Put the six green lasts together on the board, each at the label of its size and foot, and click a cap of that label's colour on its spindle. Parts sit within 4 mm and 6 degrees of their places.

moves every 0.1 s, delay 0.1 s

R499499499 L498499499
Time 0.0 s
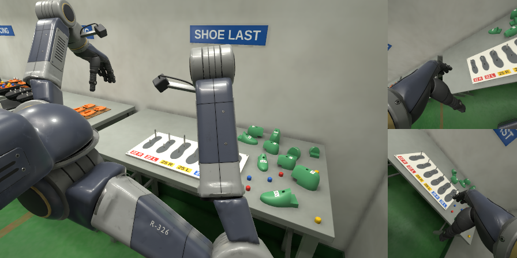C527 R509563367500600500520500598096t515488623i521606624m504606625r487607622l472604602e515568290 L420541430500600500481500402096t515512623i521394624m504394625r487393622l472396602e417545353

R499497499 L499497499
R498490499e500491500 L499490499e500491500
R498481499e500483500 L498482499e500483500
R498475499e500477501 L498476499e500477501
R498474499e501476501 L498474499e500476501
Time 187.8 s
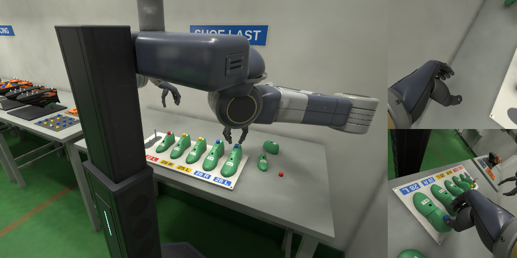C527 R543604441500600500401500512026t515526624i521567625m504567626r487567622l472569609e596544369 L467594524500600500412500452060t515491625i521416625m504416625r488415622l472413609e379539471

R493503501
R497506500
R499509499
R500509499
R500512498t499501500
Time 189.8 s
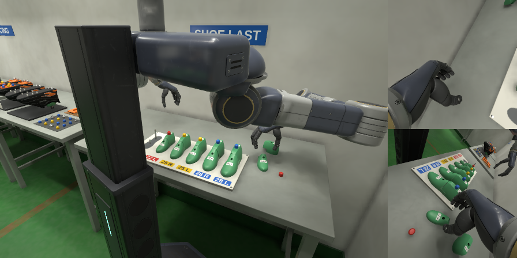C527 R575609436500600500403500524058t515510624i521584625m504583625r487583622l473586609e596545358 L467594524500600500412500452060t515491625i521416625m504416625r488415622l472413609e379539471

hold
R499500499
hold
hold
hold
R500505499
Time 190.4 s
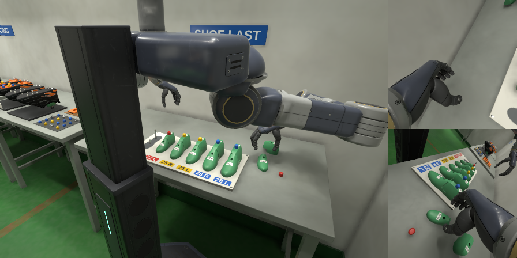C527 R574610436501600500403501524058t515510624i521584625m504583625r487583622l473586609e596546359 L467594524500600500412500452060t515491625i521416625m504416625r488415622l472413609e379539471

R500512499
R500520499e499508503
R500524499500501501500e498511503
R499525500e498512505
R499524500t500505500i500496500m500496500r500496500l500496500
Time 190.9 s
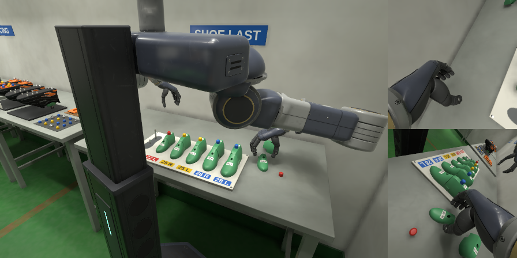C527 R575619436500600500403500525058t515510624i521584625m504583625r487583622l473586609e595550359 L467594524500600500412500452060t515491625i521416625m504416625r488415622l472413609e379539471

R500519499t500513500i500488500m500488500r500488500l500488500
R500514499i500488500m500488500r500488500
R500508499t500511500i500488500m500488500r500489500l500489500
R499504499t500497500i500495500m500498500l500496500
R500503498t501514497i500494499m500497499l500496500
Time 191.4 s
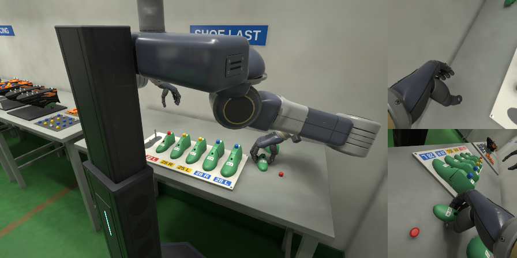C527 R574627436499600500403499525037t515520625i521572626m504572626r487570622l472572609e594555361 L467594524500600500412500452060t515491625i521416625m504416625r488415622l472413609e379539471

Rt503531490i500487496m500493497
Rt505544483i500480494m500490496r501494498
hold
Rt504542483i499477493m501487496l500498500
hold
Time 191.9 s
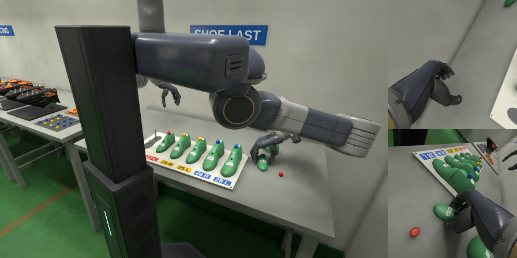C527 R574627436499600500403499525035t516522624i521572625m504571625r488568622l472569609e594555361 L467594524500600500412500452060t515491625i521416625m504416625r488415622l472413609e379539471

R500501499t503539484i499478493r500495499
R500491499t502537486i500479494m500488496r500497499
R500479499t502535487i500480494r500498500
R500464499t502533489i500481495e505478497
R497454499t502532489i499482495m500489496
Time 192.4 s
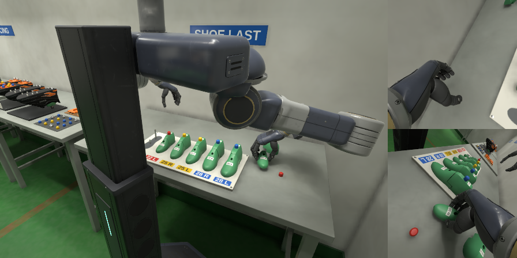C527 R575621436500600500403500525035t516522624i521572625m504572625r488568621l472568609e595553360 L467594524500600500412500452060t515491625i521416625m504416625r488415622l472413609e379539471

R486452502t501531490
R473457507500501500500t501530491m501489497e503480503
R457471512500502500500t501529491i500483496e502485510
R445484516500503500500m501490497e502490516
R439493518500503500500t501529491e501494526
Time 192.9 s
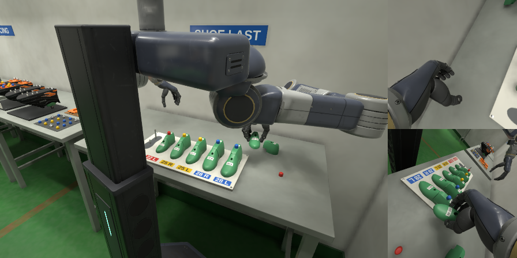C527 R560601440500600500404500527035t515522624i521572625m504572626r488567621l472568609e597542360 L467593524500600500412500452060t515491625i521416625m504416625r488415622l472413609e379539471

R438498518500503500500e500497530
R438499517501503500500e498496534
R438500517501503501500e495496540
R439500517501504501500e491494545
R439500518t501528492i499484496e487492549
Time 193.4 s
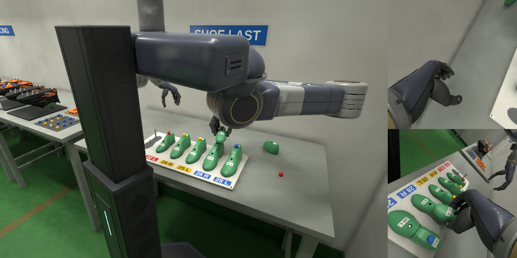C527 R526600449500600500405500532035t515522624i521572625m504572626r488568622l472568609e595538379 L467594524500600500412500452060t515491625i521416625m504416625r488415622l472413609e379539471

R438500518500503500500e481489554
R438500518500504500500e476491554
R438499518501504501500e468491553
R439500517501503501500e464491550
R439499517501503500500e458491548
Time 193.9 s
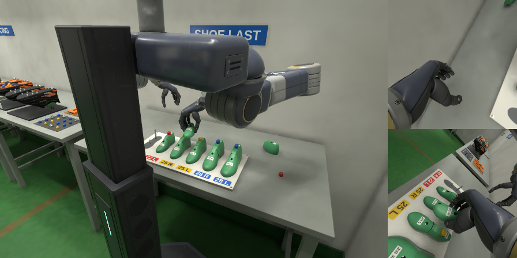C527 R492600459500600499407500538035t515522624i521572625m504572626r488568622l472568609e582532407 L467594524500600500412500452060t515491625i521416625m504416625r488415622l472413609e379539471

R439499518501503500500e452493545
R439501518501503500500e450496539
R439500518501504500500e447499534
R440503517501504500500e445503529
R445510516501503501500e446508523
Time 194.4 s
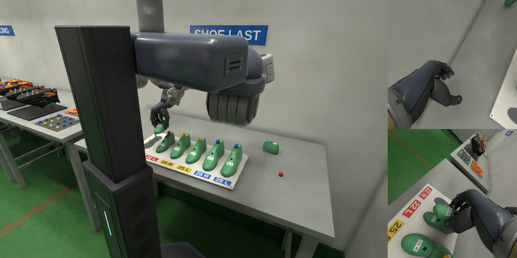C527 R458600468500600499410500543035t515522624i521572625m504572626r488568622l472568609e555529430 L467594525500600500412500452060t515491625i521416625m504416625r488415622l472413609e379539471

R461522514
R478531511501501500500
R493531508
R502526506
R504517504e497511500
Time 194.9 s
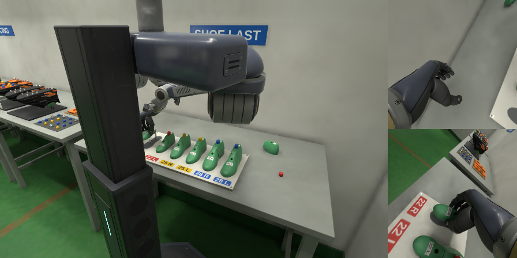C527 R442612473500600500411500545035t515522624i521572625m504572626r488568622l472568609e536538436 L467594525500600500412500452060t515491625i521416625m504416625r488415622l472413609e379539471

R502510502e498505500
R500504500e499503500
R500501499e499502500
R501499499
R501500499
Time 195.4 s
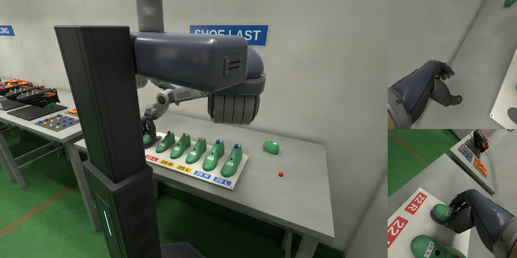C527 R443617475500600500411500545035t515522624i521572625m504572626r488568622l472568609e535541436 L467594524500600500412500452060t515491625i521416625m504416625r488415622l472413609e379539471

hold
hold
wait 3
R501498498
hold
hold
